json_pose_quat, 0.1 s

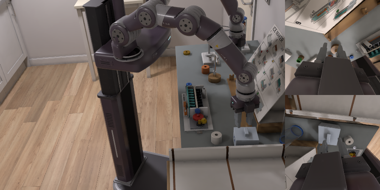R 565 -256 133, 0 0 -100, -80 -60 0, 36. L 441 220 155, -1 0 -100, -50 -86 1, 36. Base. Camera 694 -1330 993, -38 74 -55, 91 39 -11
{"right": {"position": [0.565, -0.256, 0.133], "rotation": [0.002, -0.893, 0.450, 0.000], "gripper": 0.036}, "left": {"position": [0.441, 0.220, 0.155], "rotation": [0.002, 0.965, -0.261, -0.006], "gripper": 0.036}, "base": [0.000, 0.000, 0.000]}

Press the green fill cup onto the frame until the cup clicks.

{"right": {"position": [0.572, -0.249, 0.129], "rotation": [0.002, -0.856, 0.516, 0.001]}, "left": {"position": [0.421, 0.272, 0.162], "rotation": [-0.003, 0.948, -0.319, -0.010]}}
